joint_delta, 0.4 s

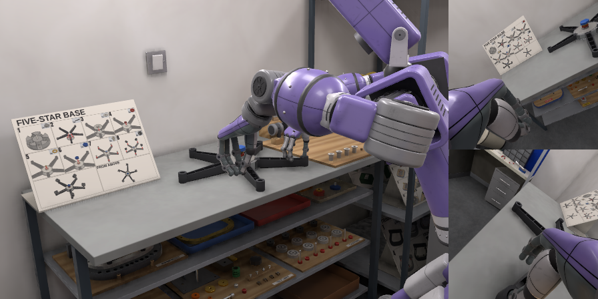R joints 107 78 -92 99 -65 50 126, 474 -317 46, 0 0 -100, 48 87 1, 55, tips 15 12 125, 24 81 125, 6 81 125, -10 40 66. L joints 92 107 -48 133 95 -61 19, 380 338 222, 0 0 -100, -97 24 0, 0, tips 14 -41 123, 22 -50 125, 4 -50 125, -13 -51 122. Torso joints 388. Base. Camera -77 1267 582, 45 -84 -29, -89 -46 -4

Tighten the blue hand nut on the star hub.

R498499502487508505486504t499497499i500500500m500500500r500500500 L500499501500499499501500t501498499i500503499m500501499r500500500 B500500500
